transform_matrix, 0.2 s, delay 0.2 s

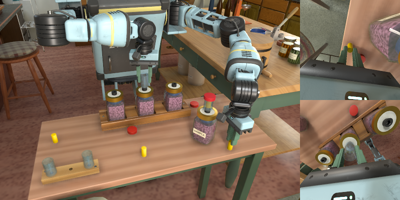R 347 11 187, 0 0 -100, -34 -94 0, 33. L 636 268 45, 1 0 -100, -100 -2 -1, 17. Base. Camera 1166 -198 627, -81 23 -54, 27 96 0
right matrix: 0.941 -0.339 0.004 0.347 -0.339 -0.941 0.003 0.011 0.003 -0.004 -1.000 0.187; gripper: 0.033
left matrix: 0.021 -1.000 0.010 0.636 -1.000 -0.021 -0.001 0.268 0.001 -0.010 -1.000 0.045; gripper: 0.017
base: 0.000 0.000 0.000

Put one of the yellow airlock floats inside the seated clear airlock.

right matrix: 0.941 -0.339 0.005 0.348 -0.339 -0.941 0.003 0.011 0.004 -0.004 -1.000 0.170; gripper: 0.021
left matrix: 0.020 -1.000 0.011 0.636 -1.000 -0.020 -0.001 0.268 0.002 -0.011 -1.000 0.045; gripper: 0.007
